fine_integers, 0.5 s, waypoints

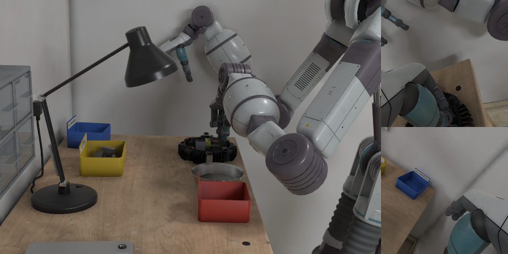R 645 -321 207, 0 0 -100, 99 10 0, 119, tips 21 -14 152, 30 130 154, 6 130 155. L 438 -73 63, 0 0 -100, -45 89 0, 0, tips 21 -45 153, 24 -73 155, 8 -55 83. Base. Camera 396 1662 567, 8 -96 -27, -100 -9 3
64495,-32080,20701,21031,23312,-25,11900,2126,-1355,15192,2995,12956,15361,573,13025,15452,43784,-7300,6318,7319,-30535,44,0,2135,-4501,15272,2414,-7341,15493,848,-5458,8308,0,0,0

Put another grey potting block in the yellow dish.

64446,-32058,20740,21028,23309,-23,11900,2125,-1353,15192,2996,12954,15362,572,13023,15453,43698,-7299,7693,7320,-30544,63,58,2382,-6397,14572,2758,-5269,14729,852,-5564,7847,-8,-8,-1
